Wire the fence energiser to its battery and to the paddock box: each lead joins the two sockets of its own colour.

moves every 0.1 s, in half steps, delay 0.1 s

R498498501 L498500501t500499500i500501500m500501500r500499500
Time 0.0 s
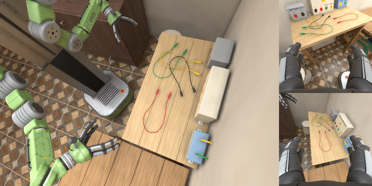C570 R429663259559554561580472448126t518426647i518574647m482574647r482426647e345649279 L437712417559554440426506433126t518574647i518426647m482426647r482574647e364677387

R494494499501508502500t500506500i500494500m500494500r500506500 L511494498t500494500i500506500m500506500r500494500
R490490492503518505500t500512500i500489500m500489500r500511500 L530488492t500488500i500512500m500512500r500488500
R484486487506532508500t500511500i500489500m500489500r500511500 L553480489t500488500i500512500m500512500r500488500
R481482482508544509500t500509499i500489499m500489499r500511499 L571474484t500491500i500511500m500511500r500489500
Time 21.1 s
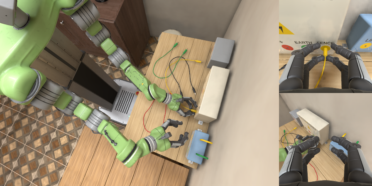C570 R506683262574557534541500409031t518476647i518524646m482524646r482476646e406690276 L526731292581550469464501407027t518521646i518479647m482491642r482509642e425706370

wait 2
Lm500510495r500490495
L492500506m500502499r500498499
L484486513501504502500t500501500i500499500m500499500r500501500
L480470523501512502500t500502500i500498500m500498500r500502500
L485468546500530500500t500503500i500497500m500494501r500506501
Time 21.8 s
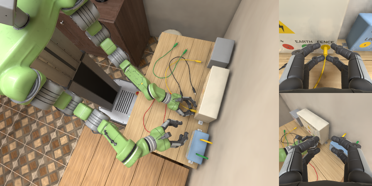C570 R506683262574557534541500409031t518476647i518524646m482524646r482476646e406690276 L525731293581550469463501407027t518521646i518479647m482491642r482509642e424706371

L497478567497546499500t500501500m500490503r500510503
L512492579497554499500i500499500m500489504r500511504
L521502582497558499500t500500501m500491503r500509503
L527510583496560498500m500494502r500506502
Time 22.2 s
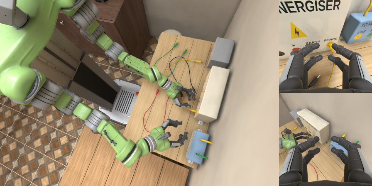C570 R506682262574557534542500409031t518476647i518524646m482524646r482476646e406690276 L524726305568551447438500421032t518523646i518476647m482483644r482517644e419707382

L527512580496562498500t500501500
L523510571496556498500
L520508562496548498500
L515506550499534498500
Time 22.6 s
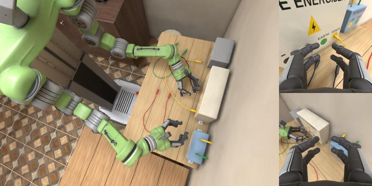C570 R506683262574557534541500409031t518476647i518524646m482524646r482476646e406690276 L528729320541548422411500453032t518524647i518476647m482477646r482523646e428707387

L509504539500520500500
L503502522
L501500509500504500500
hold
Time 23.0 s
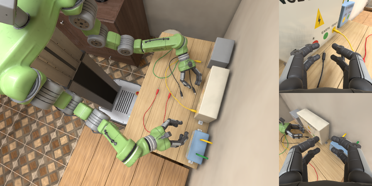C570 R506683262574558534541500409031t518476647i518524646m482524646r482476646e406690276 L531730329527547416405500469032t518524646i518476647m482477646r482523646e437705389

hold
hold
hold
L501508494500502500500t500498500i500503499m500502500r500499500
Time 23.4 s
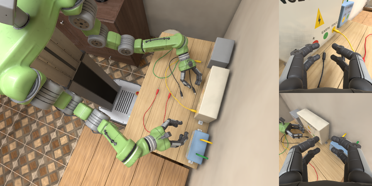C570 R506683262574558534541500409031t518476647i518524646m482524646r482476646e406690276 L531730329526547416405500470032t518524646i518476647m482477646r482523646e437704389

L505520489500504500500t500495500i500506499m500504500r500496500
L508530487500506500500
L509536489500508500500t500496500i500505500m500504500r500496500
L506536491498506501500i500501500m500501500r500499500
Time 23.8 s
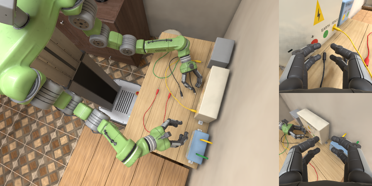C570 R506683262574558534541500409031t518476647i518524646m482524646r482476646e406690276 L532735326523547415404500474023t518520646i518481646m482480646r482520646e440704388

L502528496t500492498i500510497m500511497r500489497
L500518500t500499500i500501500m500501500r500499500
L498512501502500499500t500495498i500508497m500508497r500492497
Lt500488495i500517493m500517493r500483493
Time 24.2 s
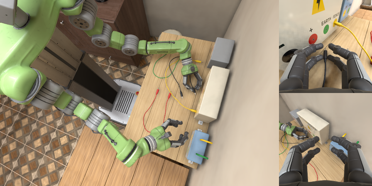C570 R506683262574558534541500409031t518476647i518524646m482524646r482476646e406690276 L533741325521546414403499476013t518515646i518486645m482486645r482514645e443704388

Lt500501501i500497501m500498501r500502501
Lm500495503r500505503
Lm500494503r500506503
Li500495502
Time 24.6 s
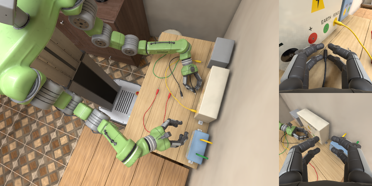C570 R506683262574558534541500409031t518476647i518524646m482524646r482476646e406690276 L533741325521547414403500476012t518515646i518486645m482485646r482515646e443704388

Lm500497501
hold
hold
Lt500505500i500495500m500518492r500482492
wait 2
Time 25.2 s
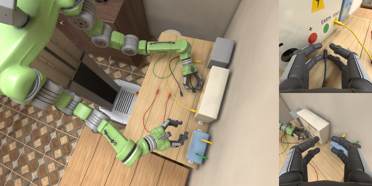C570 R506683262574558534541500409031t518476647i518524646m482524646r482476646e406690276 L533741325522547414403500476018t518517647i518483646m482485646r482515646e443704388

Lr500487495
Lm500513495
hold
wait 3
L498488501500494500500
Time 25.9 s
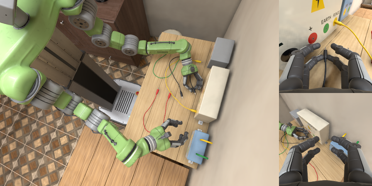C570 R506683262574558534541500409031t518476647i518524646m482524646r482476646e406690276 L533741325521547414403500476027t518521647i518479646m482488645r482512645e443704388

L498478504500484500500
L497472507499472498500
L497470509499462498500
L498466511500454500500
